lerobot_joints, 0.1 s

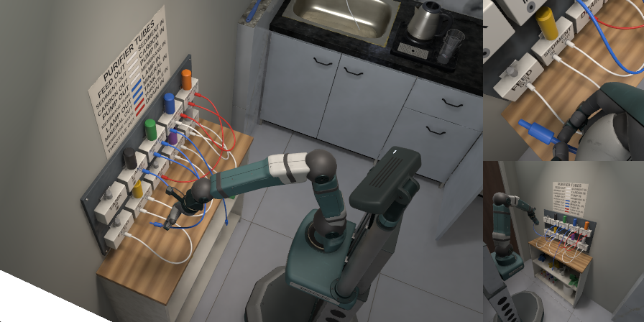R joints -25 11 106 36 114, 561 263 1113, 29 74 -60, 29 -67 -68, 0, tips 17 38 107, 19 53 108, 7 45 62. Torso joints 625. Base. Camera 115 889 2517, 18 -57 -80, -92 -38 6
{"j1.pos": -25.2, "j2.pos": 10.8, "j3.pos": 105.7, "j4.pos": 36.4, "j5.pos": 114.2, "grip.pos": 0, "thumb_x.pos": 17.5, "thumb_y.pos": 37.9, "thumb_z.pos": 107.0, "index_x.pos": 19.0, "index_y.pos": 53.3, "index_z.pos": 108.4, "middle_x.pos": 6.8, "middle_y.pos": 45.2, "middle_z.pos": 62.2, "t1.pos": 624.9, "forward.pos": 0.0, "left.pos": 0.0, "turn_left.pos": 0.0}

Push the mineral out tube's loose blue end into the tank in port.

{"j1.pos": -23.3, "j2.pos": 18.3, "j3.pos": 98.7, "j4.pos": 35.0, "j5.pos": 123.4, "grip.pos": 0, "thumb_x.pos": 19.4, "thumb_y.pos": 52.2, "thumb_z.pos": 98.6, "index_x.pos": 21.6, "index_y.pos": 40.2, "index_z.pos": 100.0, "middle_x.pos": 6.8, "middle_y.pos": 44.4, "middle_z.pos": 62.9, "t1.pos": 624.9, "forward.pos": 0.0, "left.pos": 0.0, "turn_left.pos": 0.0}
